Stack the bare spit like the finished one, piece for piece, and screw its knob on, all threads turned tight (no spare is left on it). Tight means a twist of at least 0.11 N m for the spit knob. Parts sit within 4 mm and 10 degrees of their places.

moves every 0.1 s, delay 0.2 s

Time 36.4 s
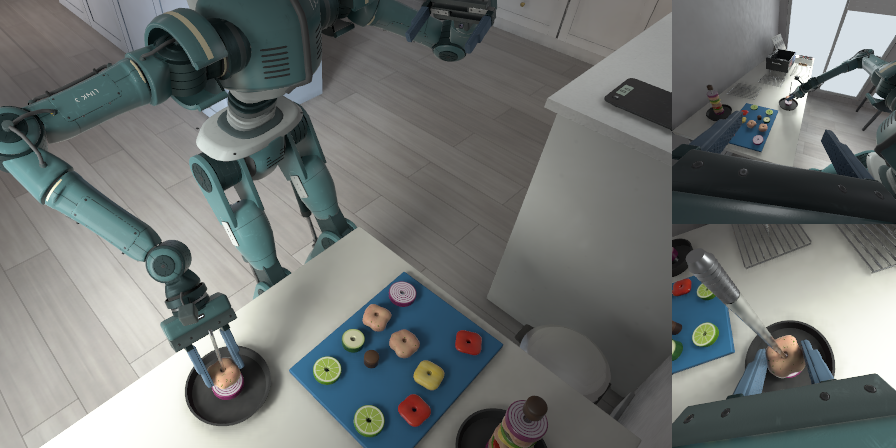C546 R454699353540575448421500439047e375616409 L546604469447535423421512560110e573646555

hold
hold
hold
R500499500500500500517
hold
hold
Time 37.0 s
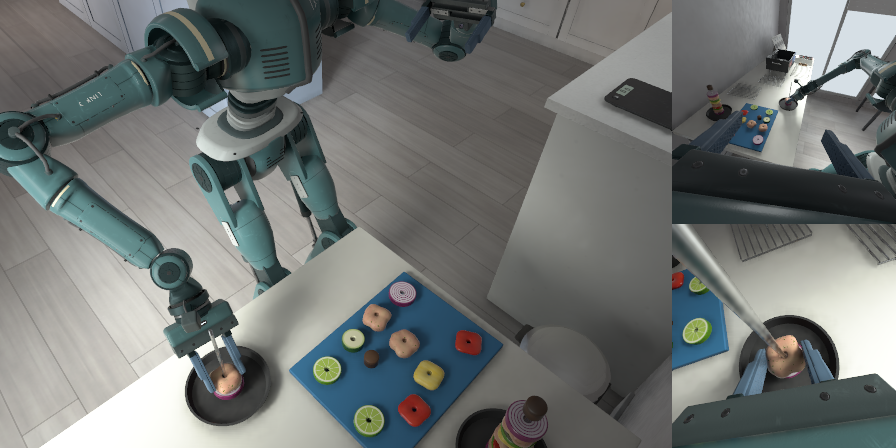C546 R454702353540575448421500439047e377617407 L546604469447535423421512560110e573646555

hold
R497497503
R493491509
R494484521500499500500e483496517
R500477534500497500500e479496520
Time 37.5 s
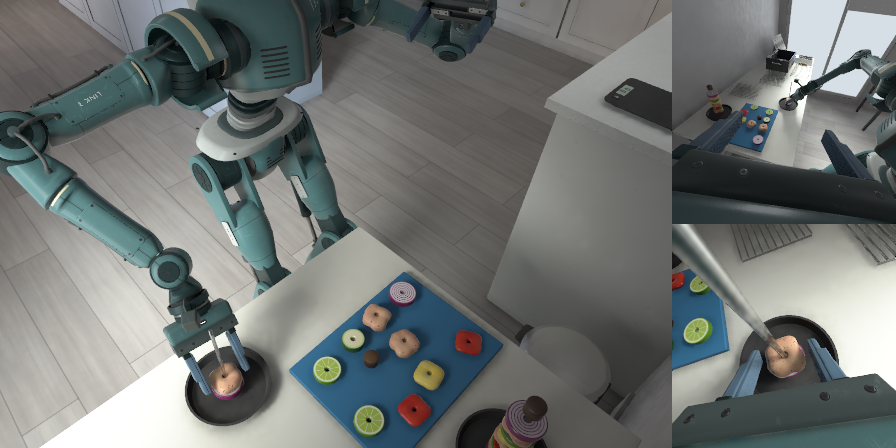C546 R454702354540575448421500439064e376617408 L546604469447535423421512560110e573646555

R513477540500494500500e486497515
R528482537500492500500e499500500
R541490522500491500500
R550498501500491500500
R553504487501492500500
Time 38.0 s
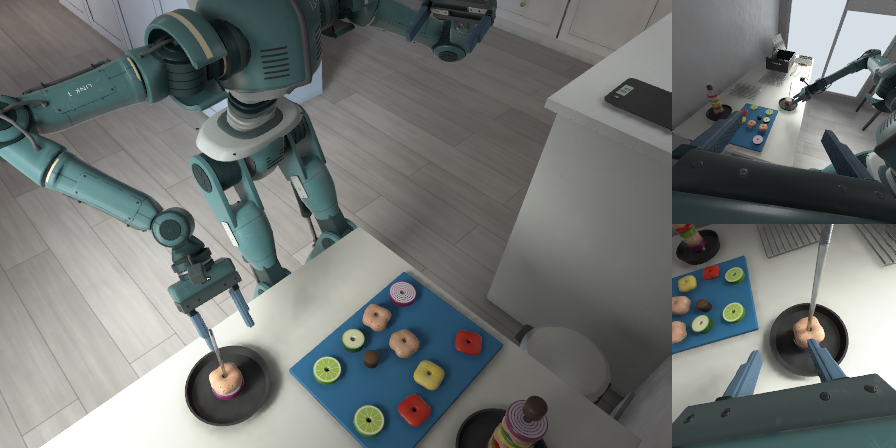C546 R458691371544575451426500433064e370615414 L545604469447535423421512560110e574646555

R554505483501493500500e544507467
R551505483500493500500e545503471
R545505484500493500500
R534506487500495499500
R518510493500497499500
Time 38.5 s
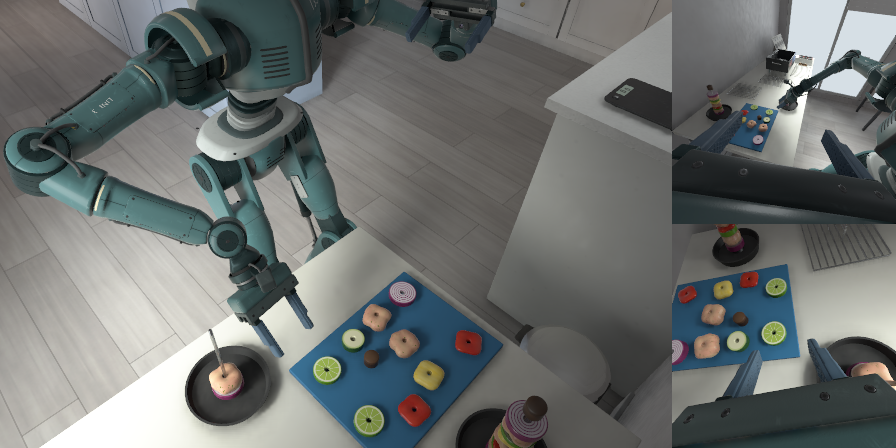C546 R486692366550576458436500423064e391619398 L546604469447535423421512560110e573646555

R507510497
hold
R500501500
hold
hold
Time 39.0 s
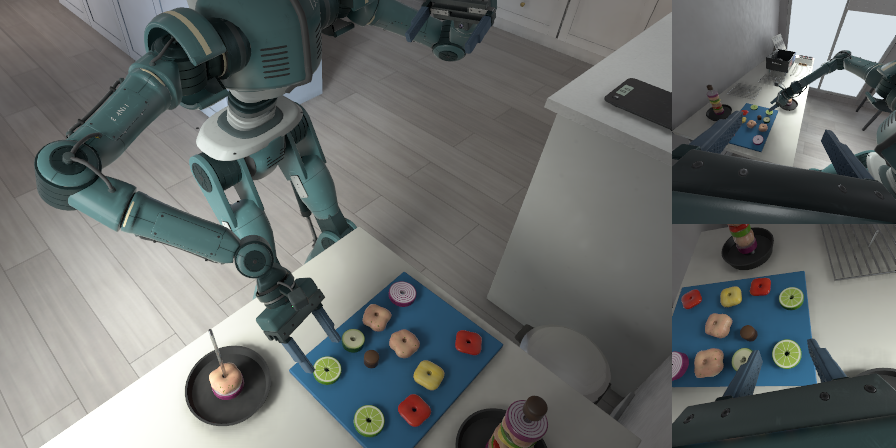C546 R496696362553575461441500419064e401620394 L546604469447535423421512560110e573646555

hold
R498501502
R497501504
R497501503
R499500501
hold
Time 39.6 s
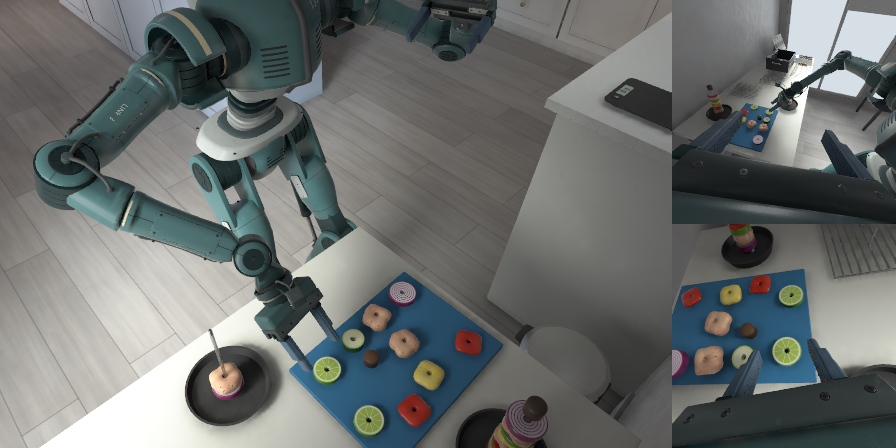C546 R495697364553575461441500420064e400621394 L546604469447535423421512560110e573646555

hold
hold
R503507498
R505514496
R507519495
R508521495
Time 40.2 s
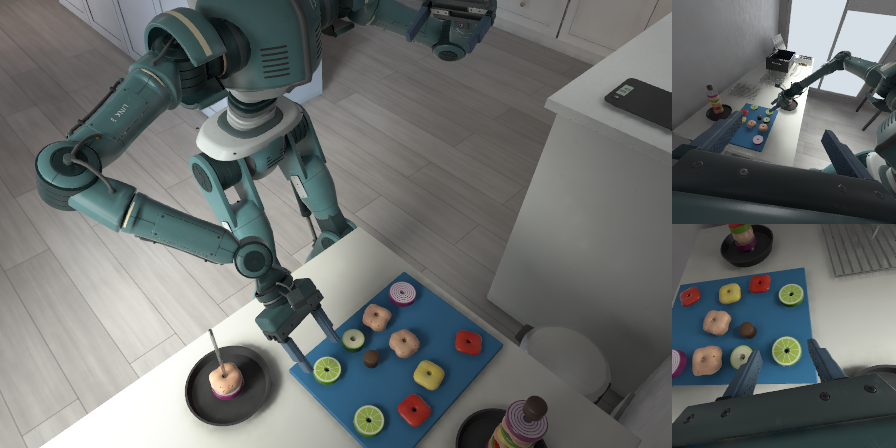C546 R496699363553575461441500419064e400621394 L546604469447535423421512560110e573646555

R506518496
R504512497
R502506498
hold
hold
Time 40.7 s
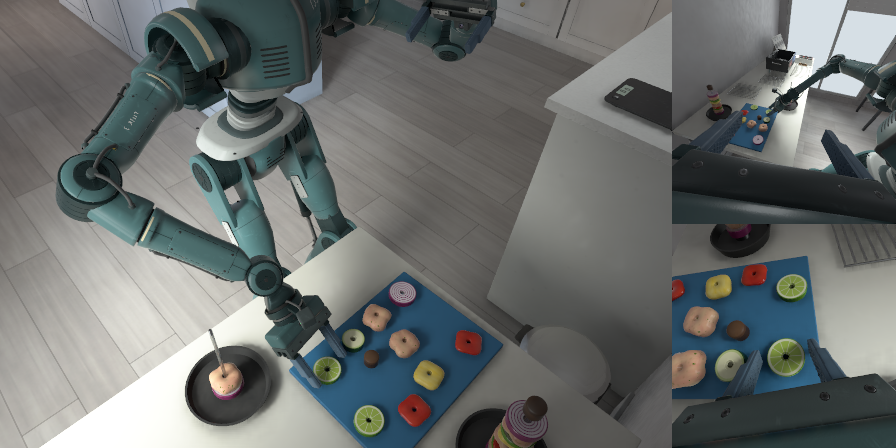C546 R499708361553575461441500419064e407626392 L546604469447535423421512560110e573646555

R500500501500500500497
hold
R500500500500500501497
R500500500500500501497
R500500500500500500497
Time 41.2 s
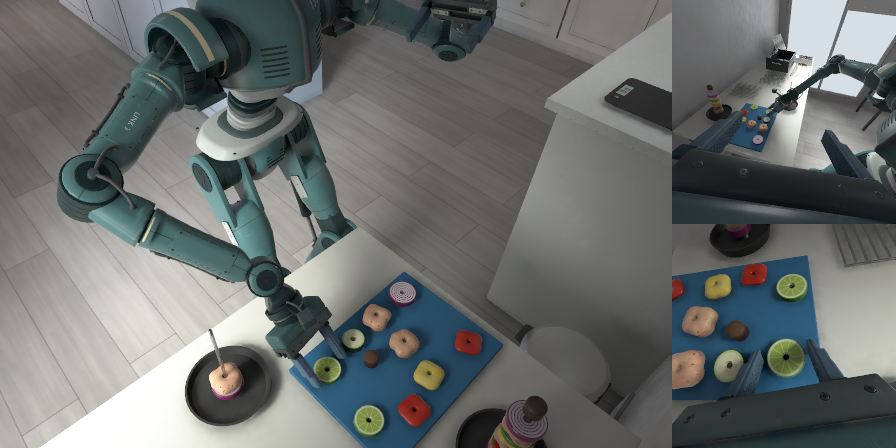C546 R499708361553575461441500419059e407626392 L546604469447535423421512560110e573646555

R500500500500500500497
R500500500500500500497
R500500500500500500497
R500500500500500500497
R500500500500500500497e502497499
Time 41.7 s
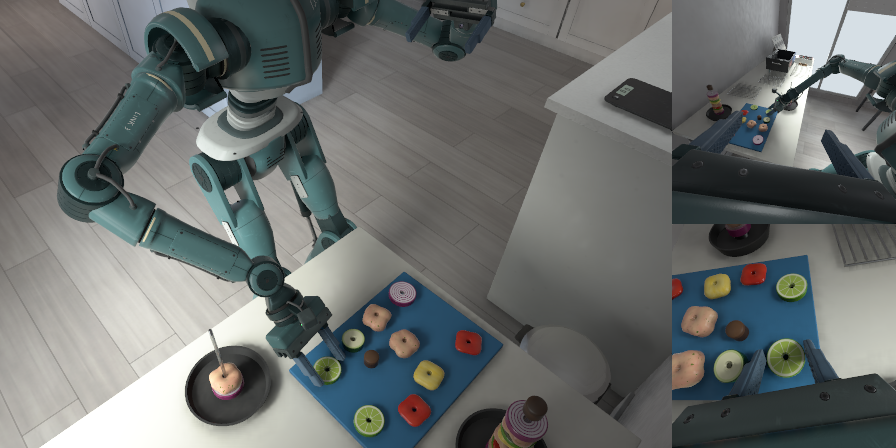C546 R499708361553576461441500419052e407626392 L546604469447535423421512560110e573646555

R500500500500500500497
R501499500500500500497
R500500500
R500500500500500500497
hold
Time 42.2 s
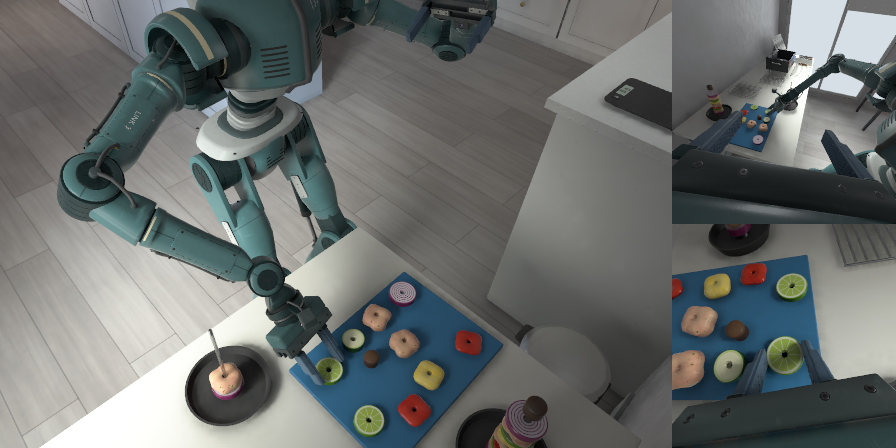C546 R499708361552576461441500419047e408625392 L546604469447535423421512560110e573646555

hold
R500498500
R500491500500500500497
R499480500
R493467501500501500500
R485458502500503500500
R473458504500504500500
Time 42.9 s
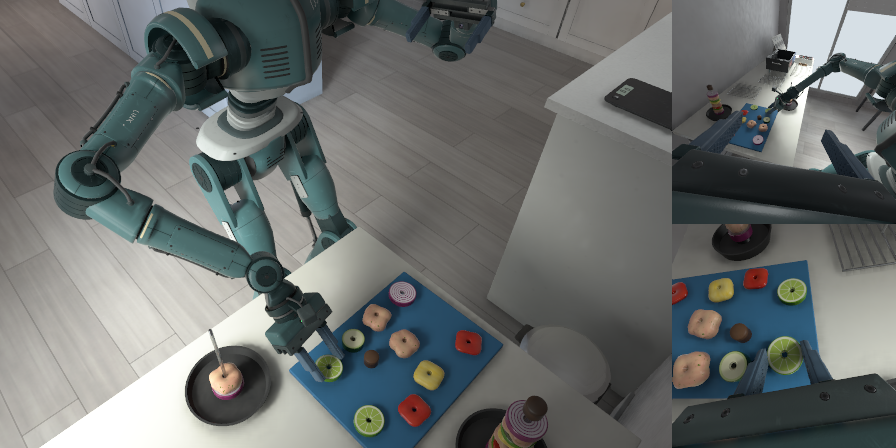C546 R499703361552576461441500420045e406623392 L546604469447535423421512560110e573646555

R464462506500506500500
R459464506500507500500
R458465506500507500500
R458466506500506500500
R459466506500506500500e463501534
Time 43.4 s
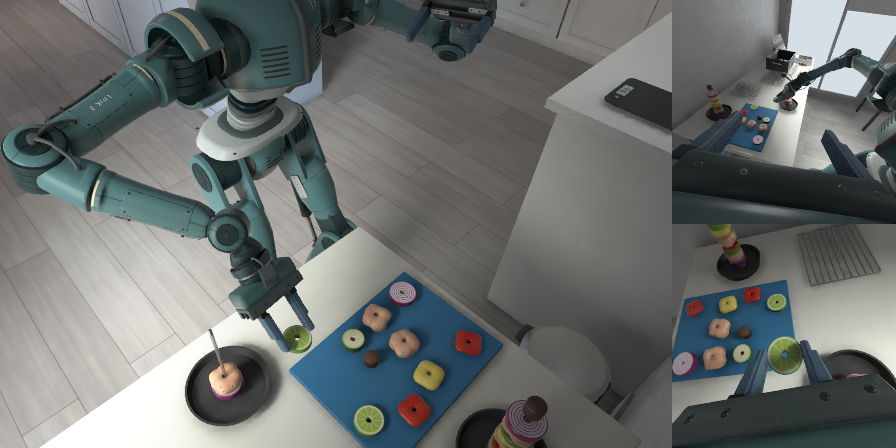C546 R483682363549576456433500425045e386617400 L546604469447535423421512560110e573646555

R457466504500507500500e466505535
R457469502501507500500e470507535
R459475498501507500500
R463482494500506500500
R472488493
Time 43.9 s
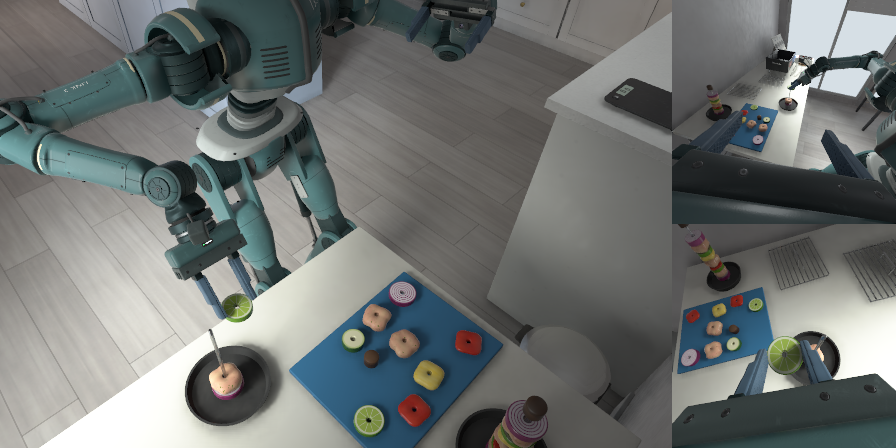C546 R458662365543575450424500435045e364618422 L546604469447535423421512560110e573646555

R482493494500502500500
R492497496
R497500498500501501500
hold
R500500500
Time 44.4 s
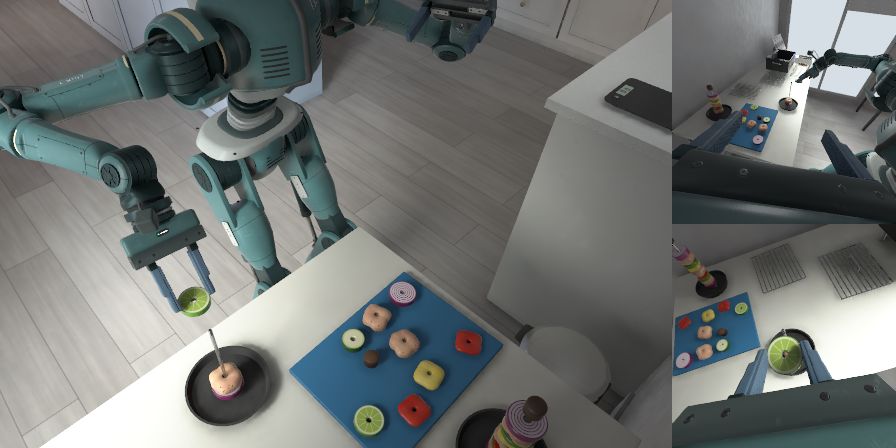C546 R447657363540575448421500439045e360619428 L546604469447535423421512560110e573646555

hold
hold
R506500493
R511500486
R515501482
R515501481
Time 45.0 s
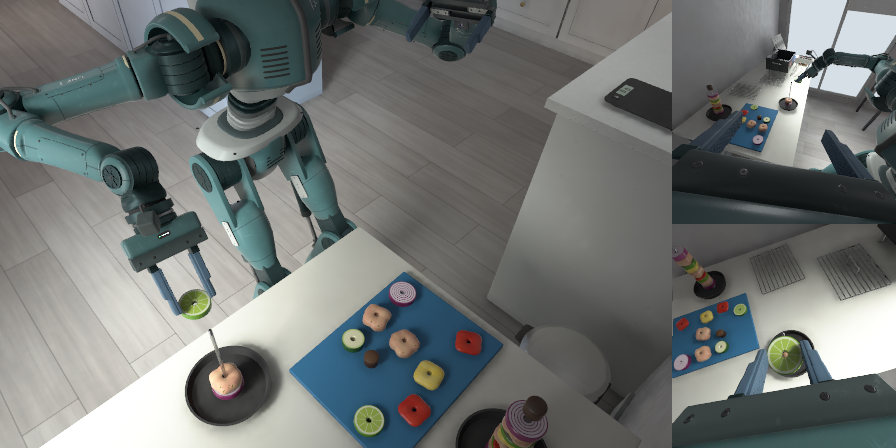C546 R449657361539576448420500439045e361619426 L546604469447535423421512560110e573646555

R510504487
R505507494
R502509498
R500511499
R500519499
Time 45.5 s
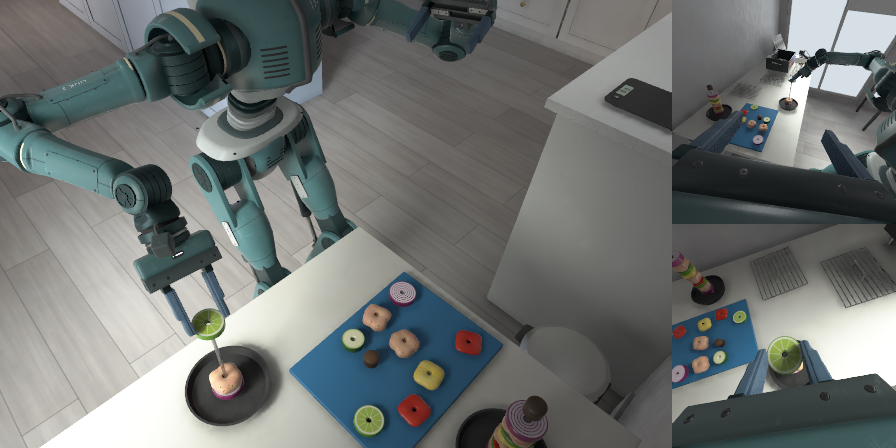C546 R454660354539576448420500440045e366617418 L546604469447535423421512560110e573646555

R500528500
R500536500e503502497
R500542500e505503495
R500543499
R500542499
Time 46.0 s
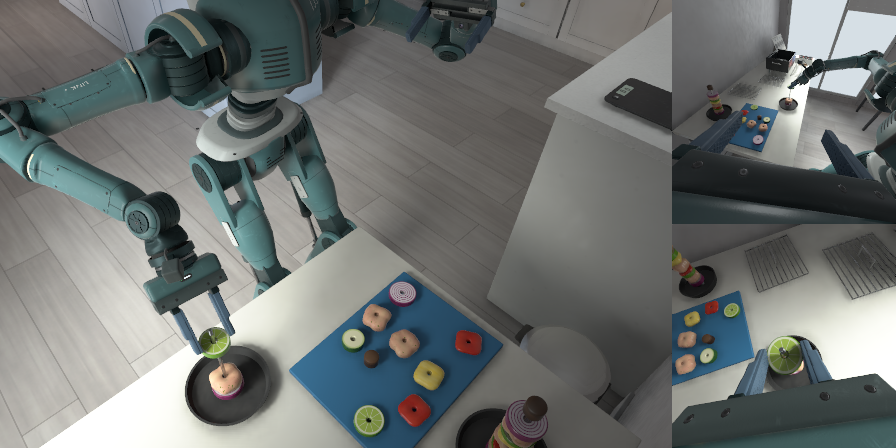C546 R454677354539576448420500439045e368617416 L546604469447535423421512560110e574646555

R500538500499500500500
R500530500
R500521500
R500513500
R500506500
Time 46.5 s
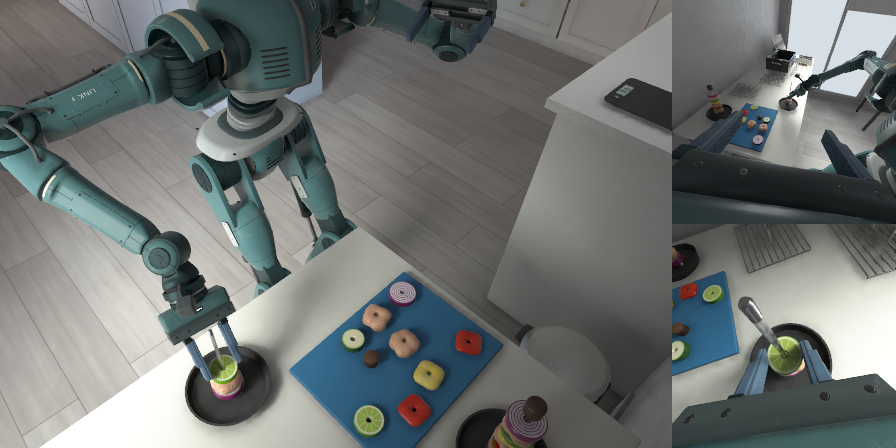C546 R454694354539576448421500439045e372617411 L546604469447535423421512560110e574646555

hold
hold
R500500500500500500521
hold
hold
hold
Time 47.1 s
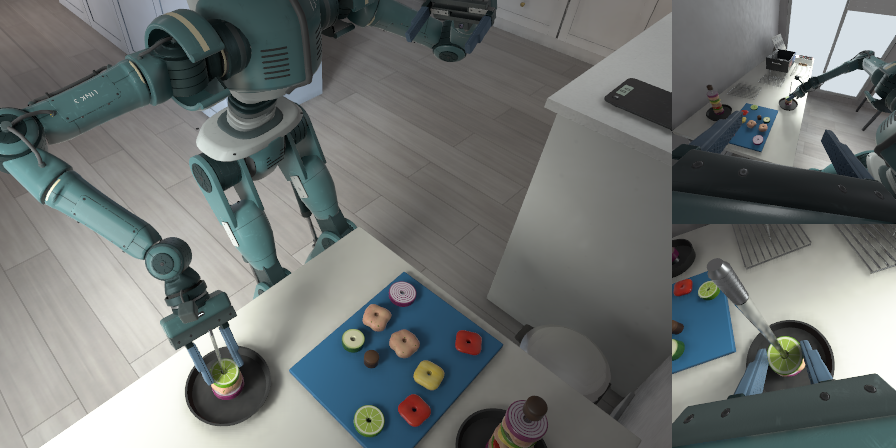C546 R454696354540576448421500439050e374617410 L546604469447535423421512560110e574646555

hold
hold
R499499501
R495494506
R493488514
R498487529500501500500
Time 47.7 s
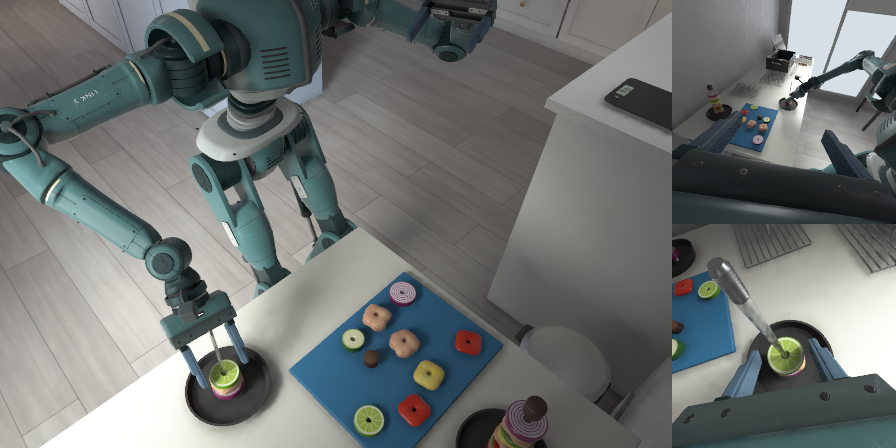C546 R454696354540576448421500439066e374617410 L546604469447535423421512560110e574646555

R508490540500502500500
R527495530500502500500
R543500512500502500497
R553502496500502500500
R554502486500502499497e555497458
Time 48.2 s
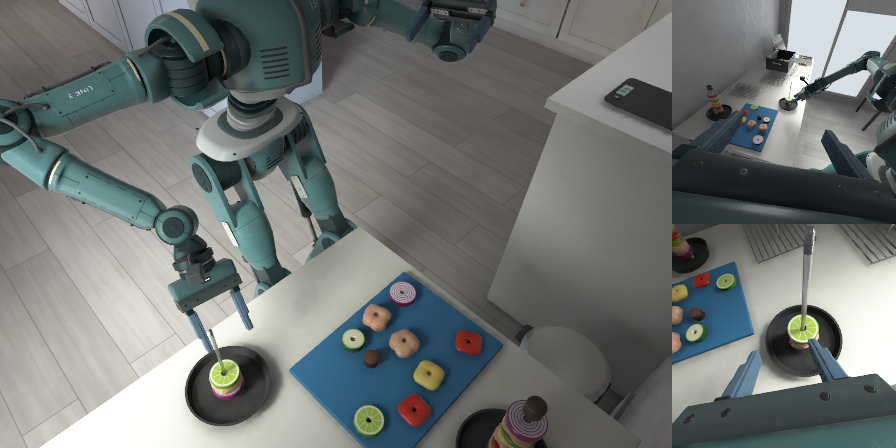C546 R457691368538575447419500441066e371617413 L545604469447535423421512560110e574646555

R554501483500502499500e557494465
R553501481500502500500e558495472
R553502482501502500500e558497478
R554501483501502500500
R553501483500502499500
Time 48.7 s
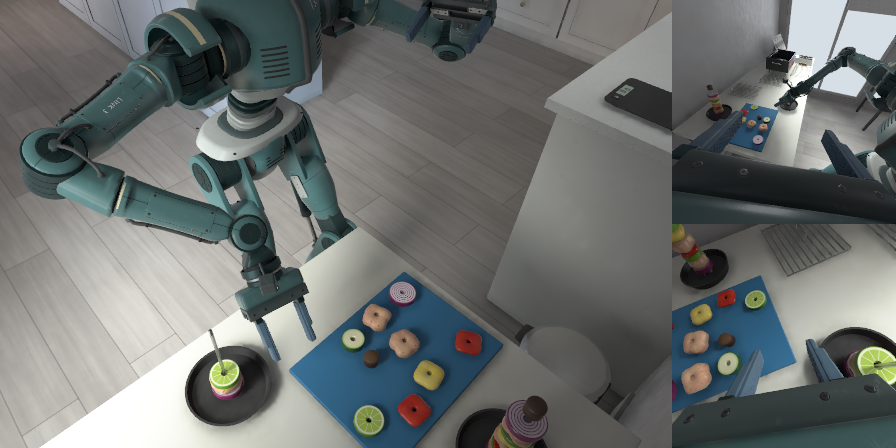C546 R489693361536576445417500445060e406616392 L546604469447535423421512560110e573646555

R553502483500502500500
R553502483500502500500
R552502483500502500500e555505502
R547503484e550504506 Le500500500
R539502486500501499500e541505508
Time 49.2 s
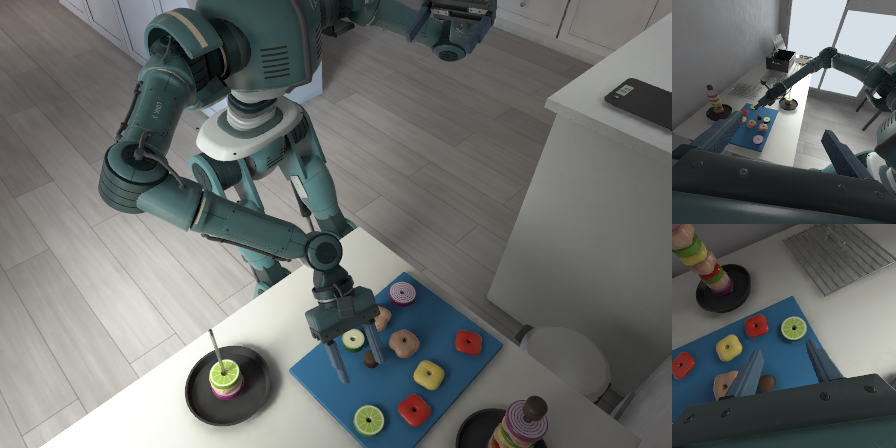C546 R515693352534576444415500448060e430617389 L546604469447535423421512560110e573646555

R525506492500501499500e528507507
R512511496
R504508497
R501503499
hold
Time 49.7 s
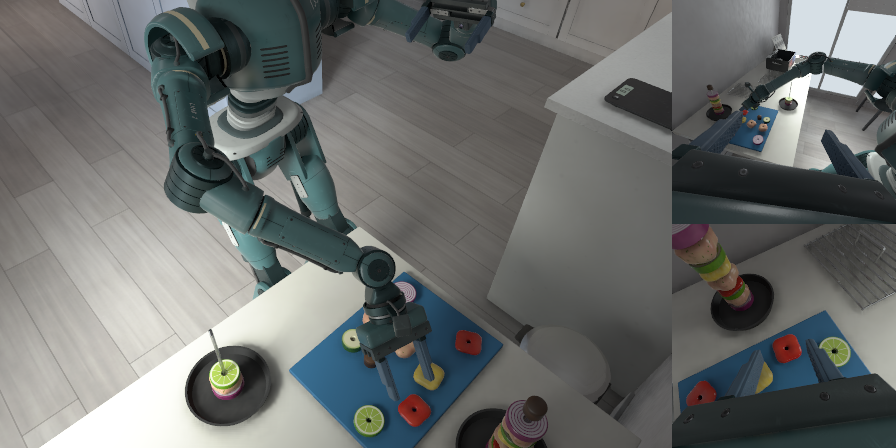C546 R534697346533576443414500450060e450621392 L546604469447535423421512560110e573646555

hold
hold
R500503498500498500500
R501506497500496500500
R502511495500493500500
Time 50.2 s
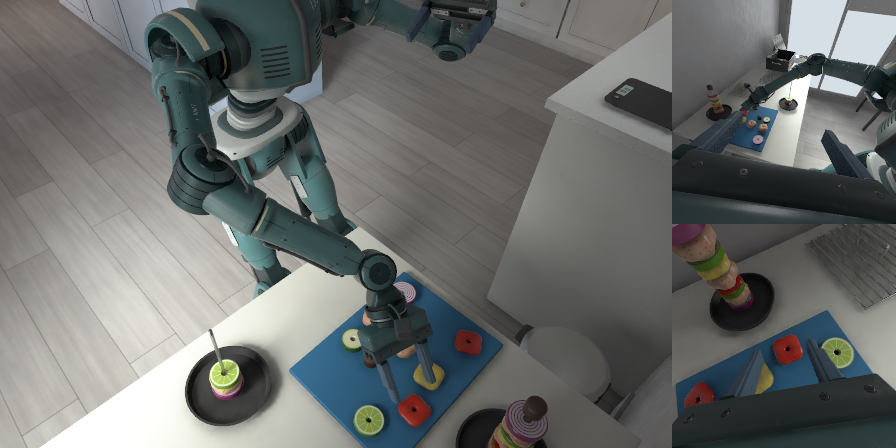C546 R534697346533575444414500449060e450621392 L546604469447535423421512560110e573646555

R503514493500490500500
R503516493500490500500
R503515494500492500500
R503513496
R503510497
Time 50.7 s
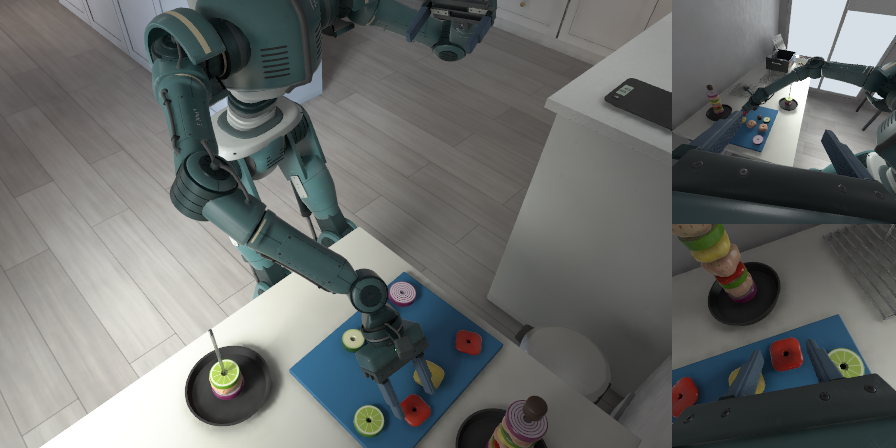C546 R535705342542576450423500436060e451626393 L546604469447535423421512560110e573646555

R502506498
hold
hold
R500500501500499500497
hold
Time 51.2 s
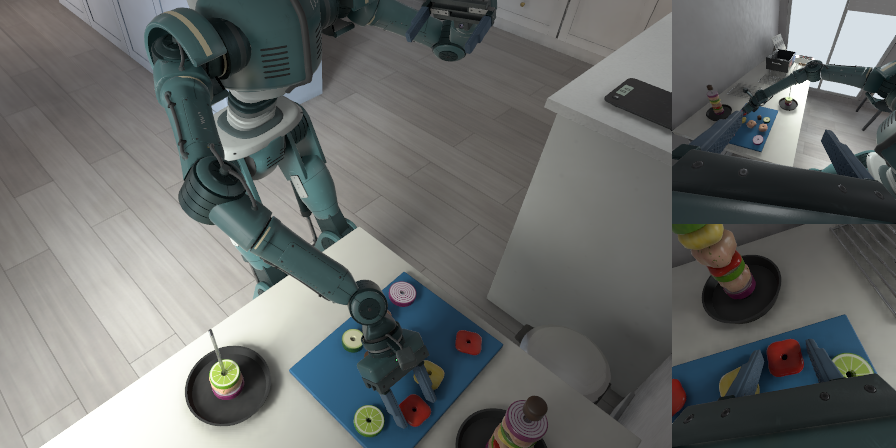C546 R536707341542576450424500436060e453628394 L546604469447535423421512560110e573646555

R500500500500500500497
hold
R500500500500500500497
R500500500
R500500500500500500497
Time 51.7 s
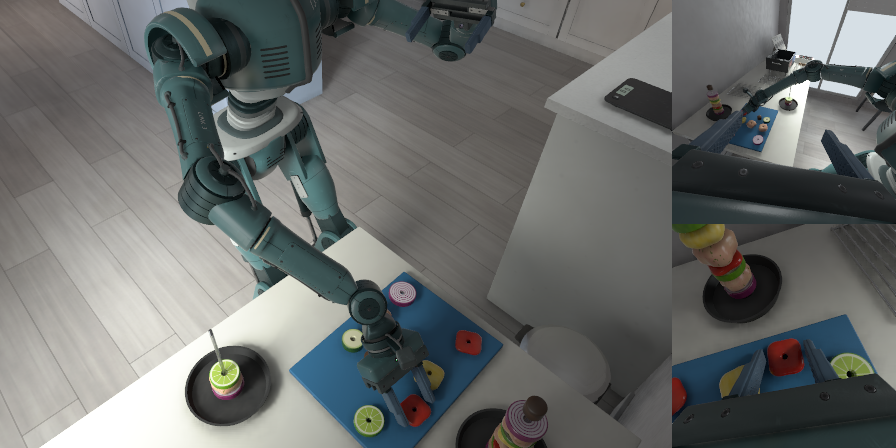C546 R536707342543576450424500435051e453628394 L546604469447535423421512560110e573646555

hold
R500500500500500500497
hold
R500498500
R500491500500500500497
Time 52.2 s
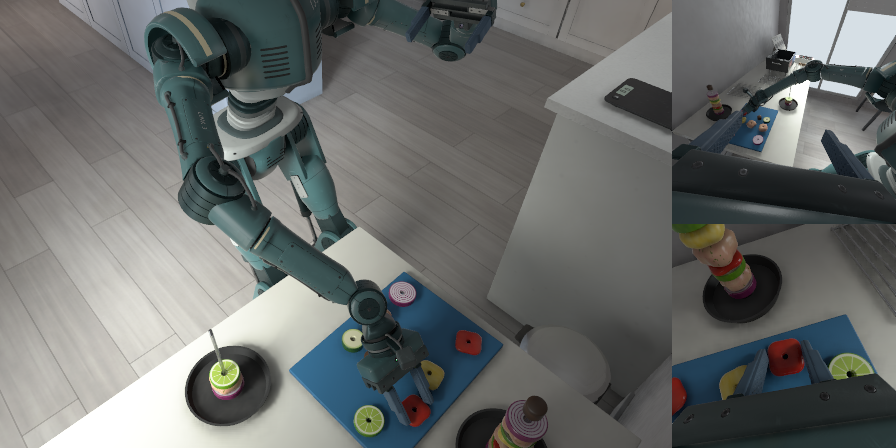C546 R536707342543576450424500435046e453628394 L546604469447535423421512560110e573646555

R499481500
R492468502
R483461505e472470490
R470464510500501500500
R459473514
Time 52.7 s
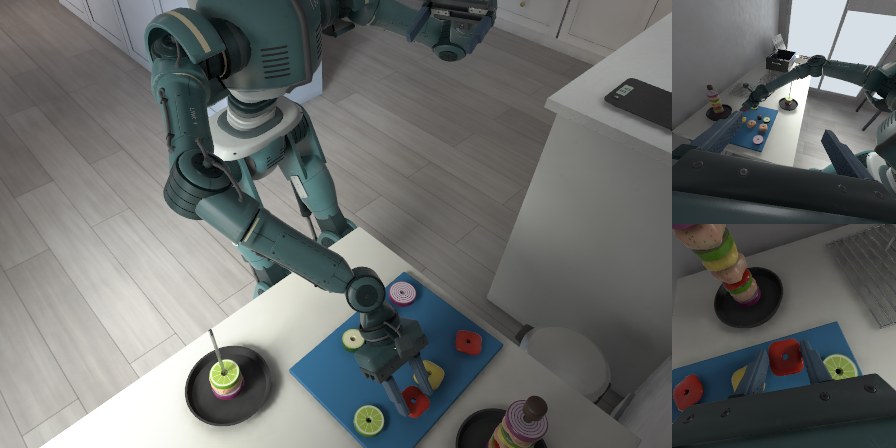C546 R534697342543575450424500435045e449623392 L546604469447535423421512560110e573646555

R454478515500501500500
R454478515
R454478515500501501500
R453478515500501501500
R453479516
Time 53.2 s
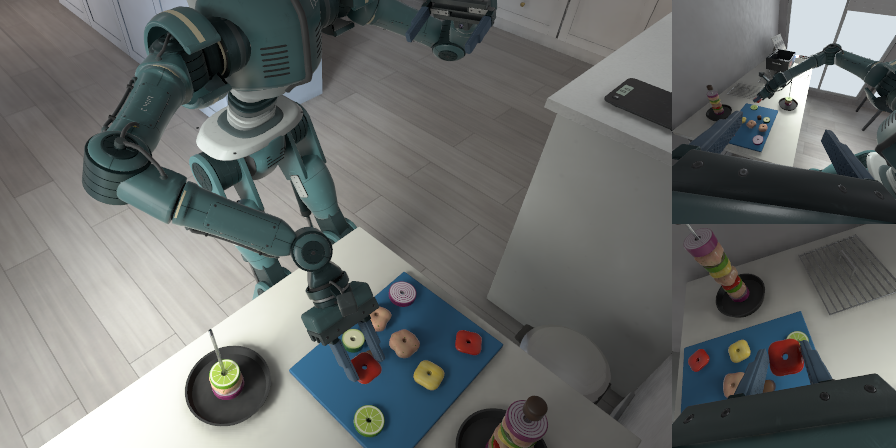C546 R511683350542575449423500436045e423613389 L546604469447535423421512560110e573645556

R453479516500501500500
R453478515
R452479515501501501500
R452480515501501501500
R451480513e453517536
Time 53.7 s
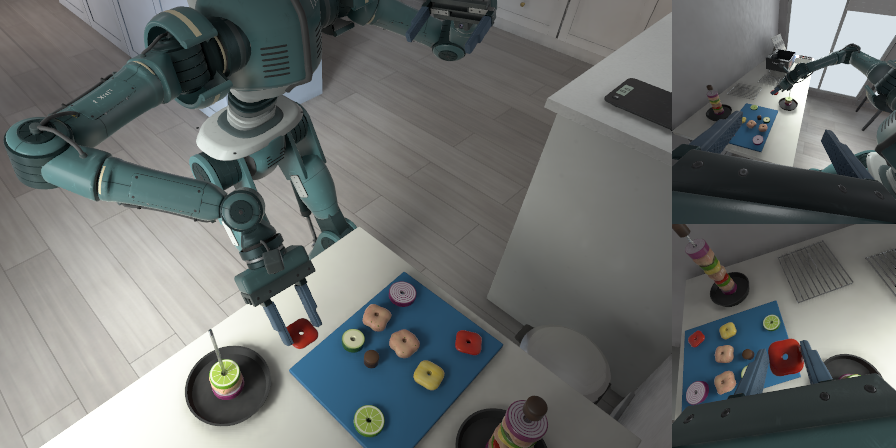C546 R486670358541575448422500438045e393612396 L546604469447535423421512560110e573645556

R450482509500501500500e456523540
R449484505e461523542
R454487500e471521538
R459491497501501501500
R472494497
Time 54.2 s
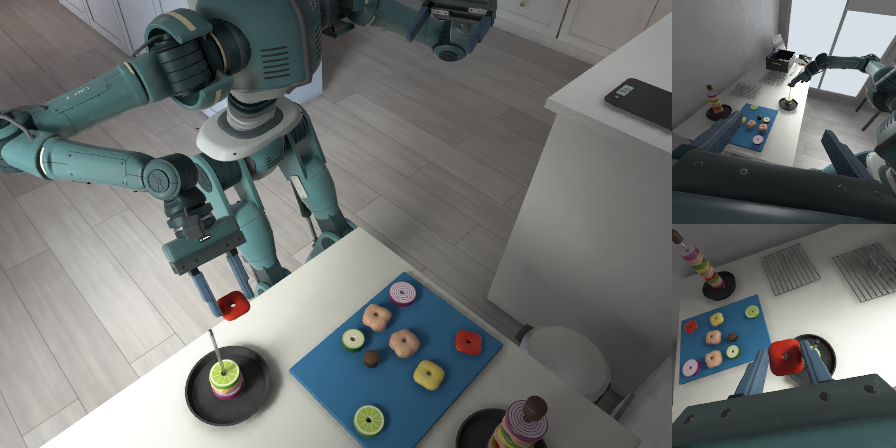C546 R459660363540575448421500439045e369622416 L546604469447535423421512560110e573646555

R481497497
R491499498
R497500499
R499500499
hold
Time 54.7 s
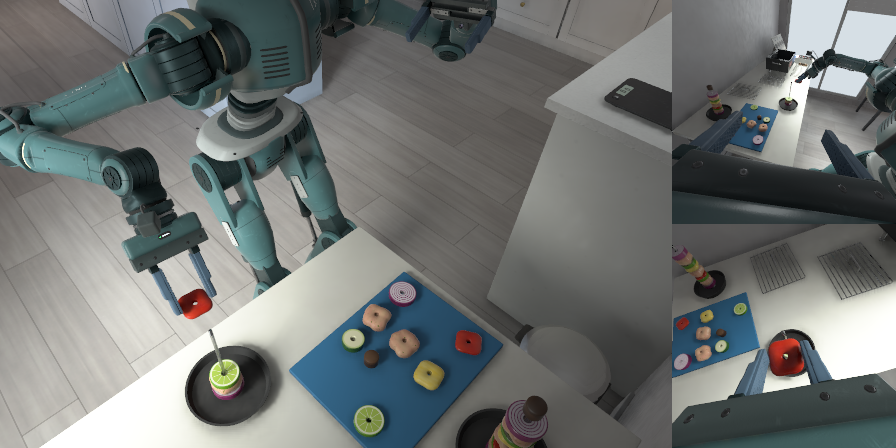C546 R448658362540576448420500439045e362627427 L546604469447535423421512560110e573646555

hold
hold
R505500494
R511500487
R514500481
R514501481
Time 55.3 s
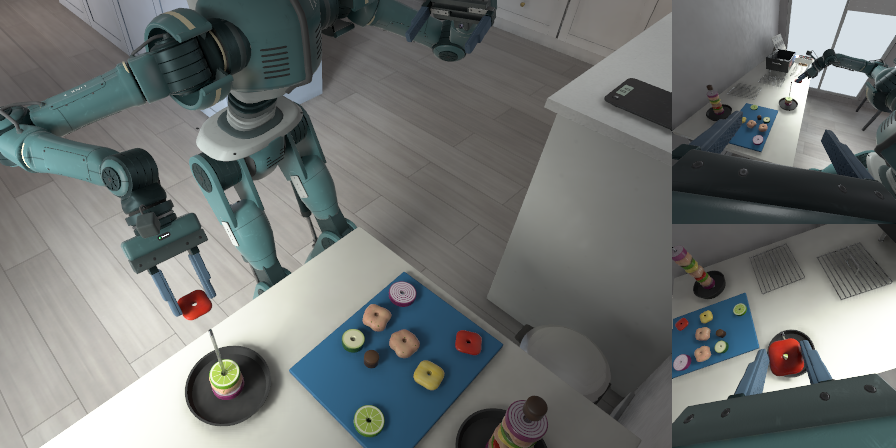C546 R449658361540576448420500440045e362626426 L546604469447535423421512560110e573646555

R510504487
R505507493
R501508497
R500511499
R500517500
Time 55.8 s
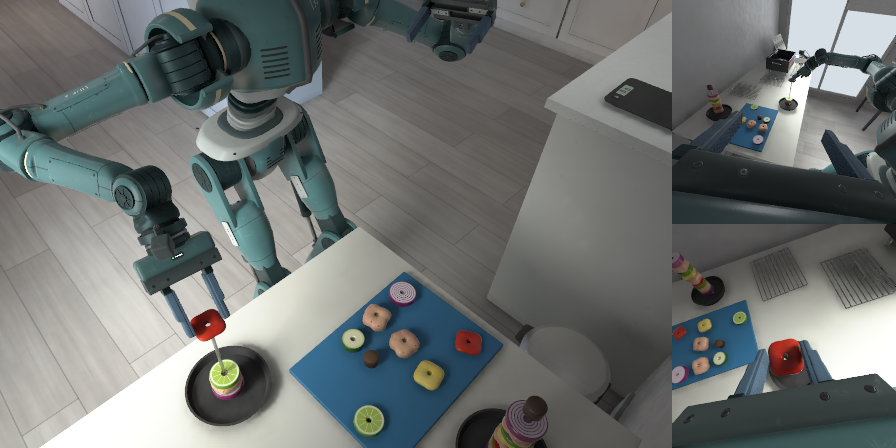C546 R455659353539576448420500440045e367622418 L546604469447535423421512560110e573646555

R500524500
R500533500e501501499
R500539500e503502497
R500541499e505499494
R500541499499500500500e507491490
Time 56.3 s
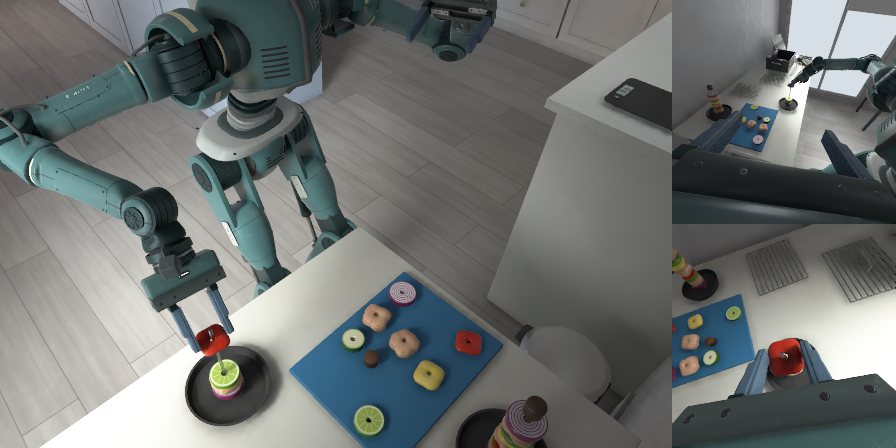C546 R455671353539576448420500440045e367622417 L546604469447535423421512560110e573646555

R499536500e509491489
R499529500e509493489
R500520500
R500513500
R500506500
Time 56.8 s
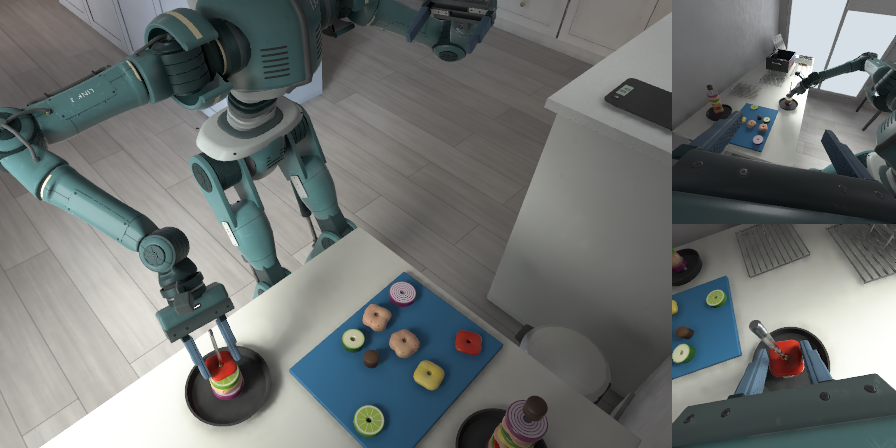C546 R455691353540575448420500439045e371619412 L546604469447535423421512560110e573646555

hold
hold
R500499500500500500516
hold
hold
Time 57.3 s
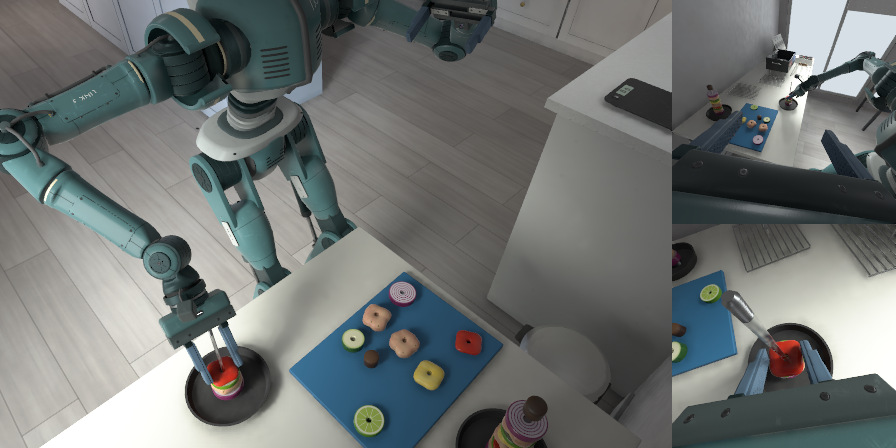C546 R454695353540576448420500439046e373619411 L546604469447535423421512560110e573646555

hold
R500499501
R496495505
R494489512
R500488526501501501500
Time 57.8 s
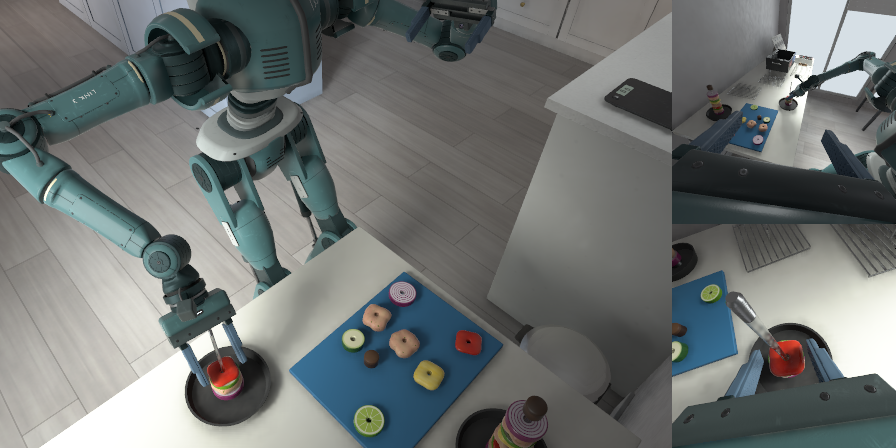C546 R454694353540575448420500439061e373619411 L546604469447535423421512560110e573646555

R511490536502501501500
R528495533503501502500
R541501525503501502500
R550504515503500502500
R552504508503500502500
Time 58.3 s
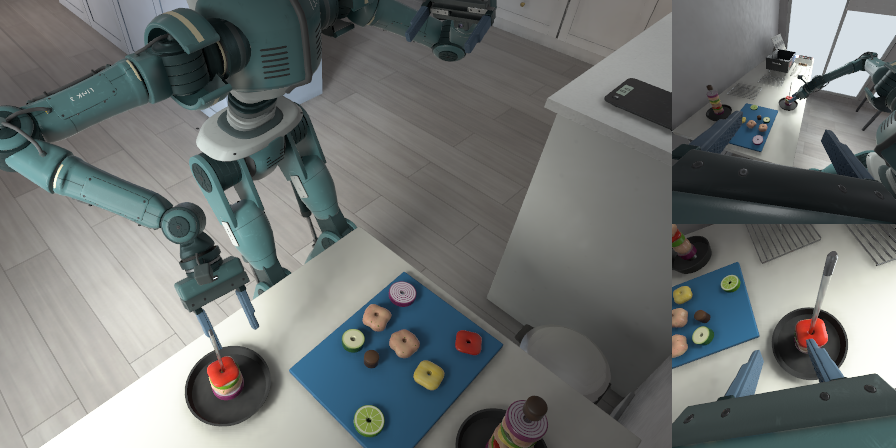C546 R461689368537578450420500441061e371619413 L545604469447535423421512560110e573646555

R554503505503501502500
R554503505503501502500
R553503505504501502500
R552503505504501502500
R553502505503500502500
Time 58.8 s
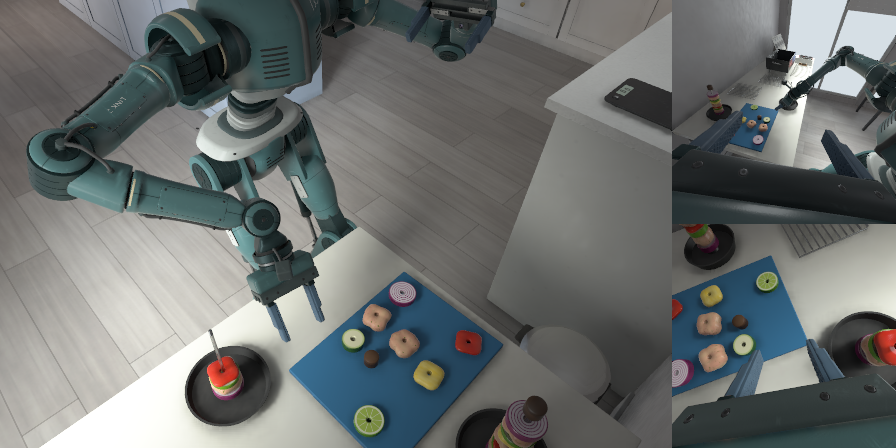C546 R489691372533582454419500442061e400615394 L546604469447535423421512560110e573646555

R553503505503500502500
R552503505503501501500
R551503505503501501500
R546503504503500502500
R539503503502500502500e539501507
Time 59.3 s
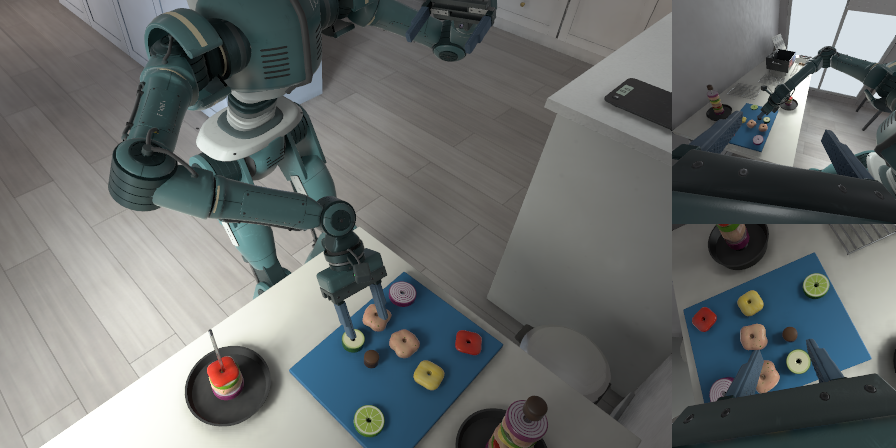C546 R518693375529586458418500443061e431616389 L546604469447535423421512560110e573646555

R524506502e526502506
R511509501501500500500e514504504
R504507500 Le499501500
R501503500
hold
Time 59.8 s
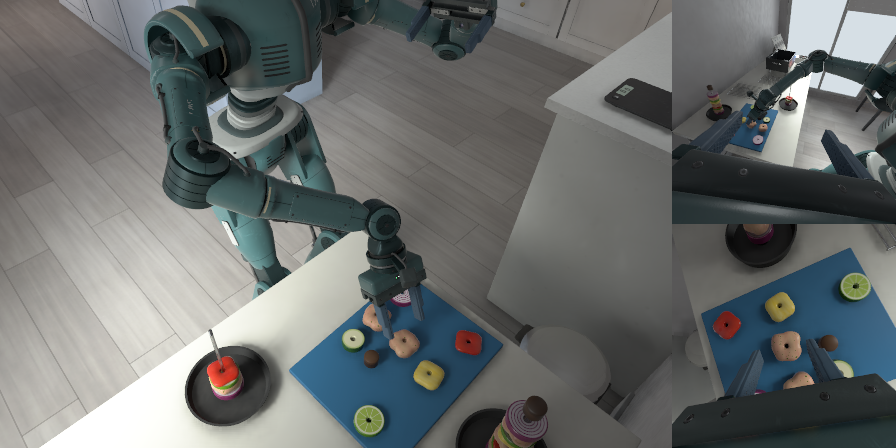C546 R533696376527588461417500444061e449618392 L546604469447535423421512560110e573645556

hold
R500501500
R500501500
hold
hold
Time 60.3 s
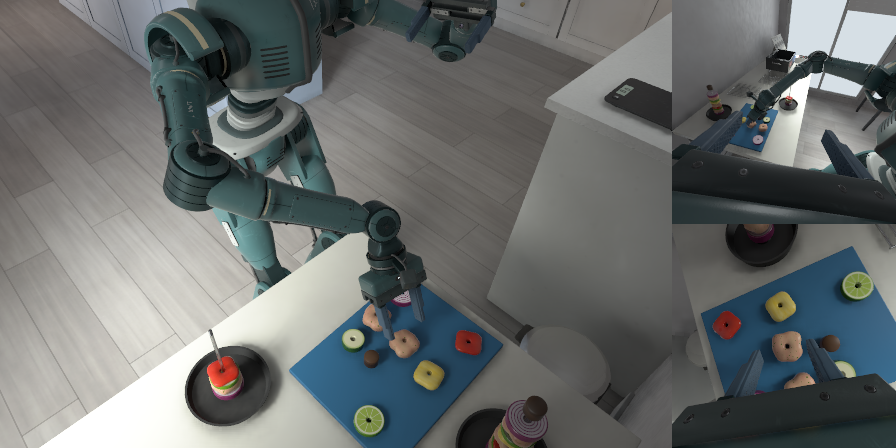C546 R533697376527588461418500443061e449619392 L546604469447535423421512560110e573646555

R500507497
R500515495
R501520495e506508502
R502520496e508508503
R502515496
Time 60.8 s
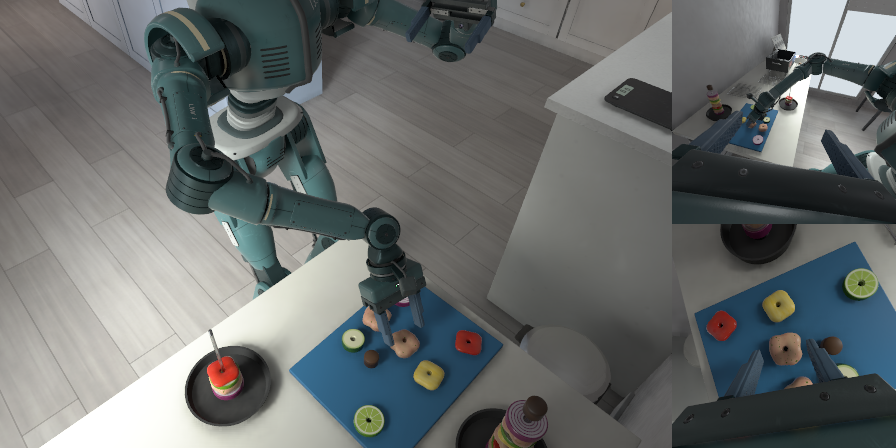C546 R533701375527588461418500443061e450621392 L546604469447535423421512560110e573646555

R502511497
R501506499
hold
hold
R500500500500500500497
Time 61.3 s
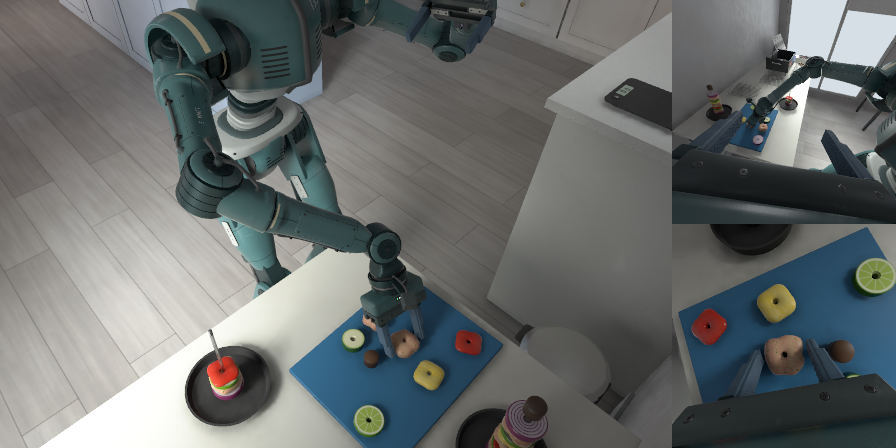C546 R534708373527588461418500443061e453624393 L546604469447535423421512560110e573646555

hold
R500500500500500500497
hold
R500500500500500500497
hold
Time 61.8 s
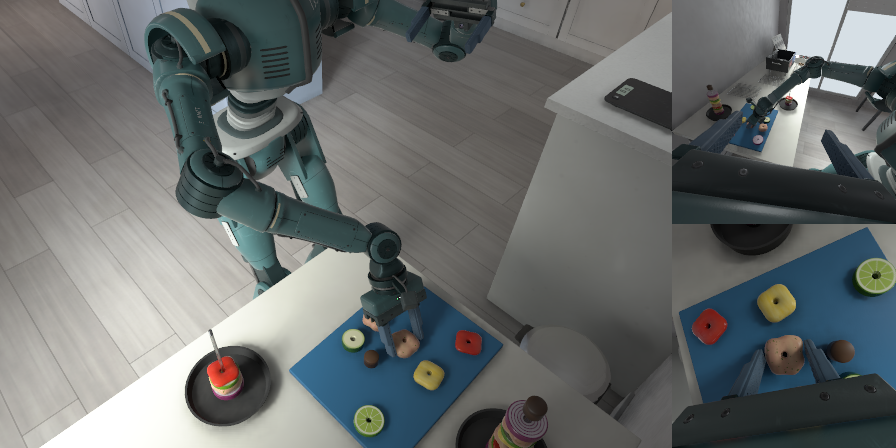C546 R534708373527588461418500443055e453624393 L546604469447535423421512560110e573646555

R500500500500500500497
hold
R500500500500500500497
hold
R500499500
R500491500
R498481499500500500497
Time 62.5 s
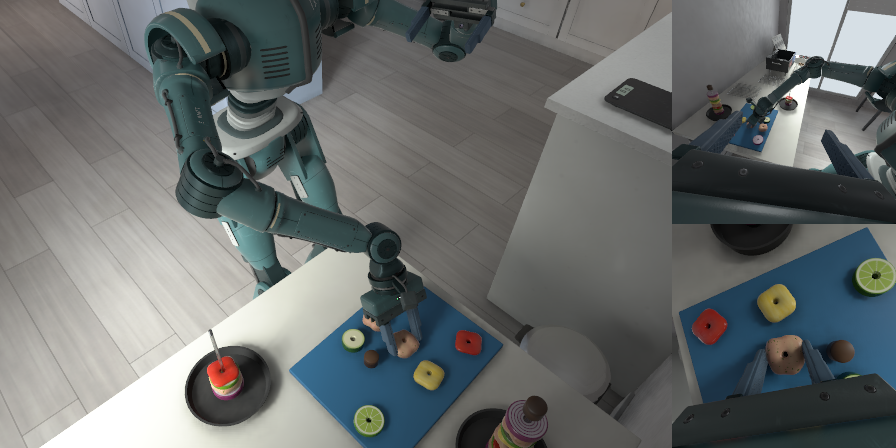C546 R534708373527588461418500443047e453624393 L546604469447535423421512560110e573646555

R492469499
R483462500
R470466498
R457475497e455482493 Le500500501
R451480497499499500500
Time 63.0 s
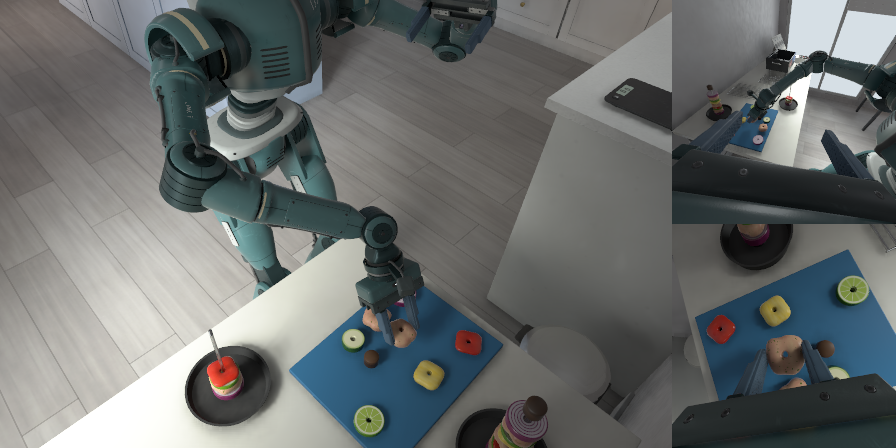C546 R530695373527588461418500443047e446618391 L546604469447535423421512560110e573646555

R451480497
R451481497
R452481497
R452481497501499501500
R451480497
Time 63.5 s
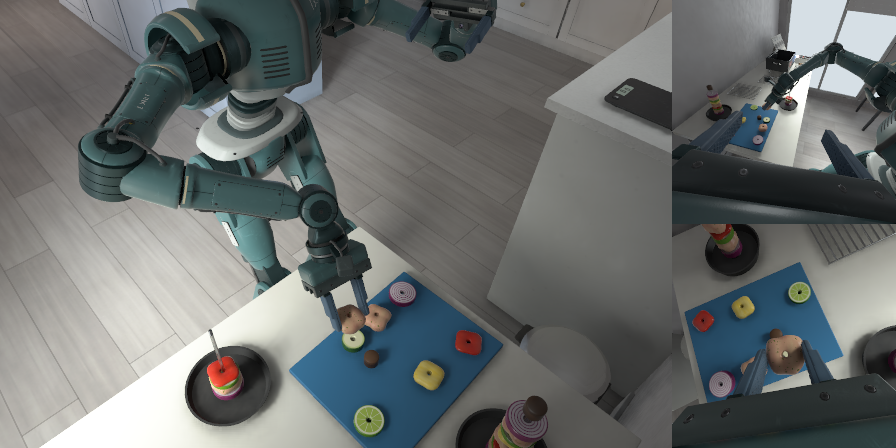C546 R505683372528587460418500443046e418611389 L546604469447535423421512560110e573646555

R450480496500499501500
R451481496
R452480495
R452480493500499500500
R453479491
